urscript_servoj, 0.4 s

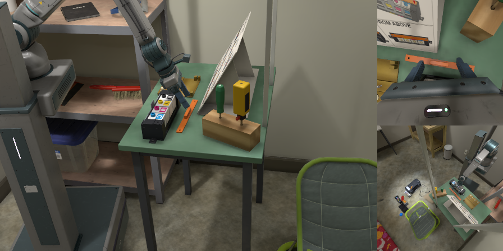R joints 91 47 -9 107 91 9 -96, -6 -585 77, 0 -44 -90, -100 -2 1, 78. Torso joints 591. Base. Camera -1382 -698 856, 84 7 -54, 4 -100 -6
servoj([1.5878, 0.8192, -0.1549, 1.8703, 1.5872, 0.1599, -1.6678])
rq_move(75)
set_torso([0.591])
set_base([0.000, 0.000, 0.0000])

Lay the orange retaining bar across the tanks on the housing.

servoj([1.3349, 0.9326, -0.4088, 1.8788, 2.2140, 0.2407, -1.9074])
set_base([0.000, 0.000, 0.0003])
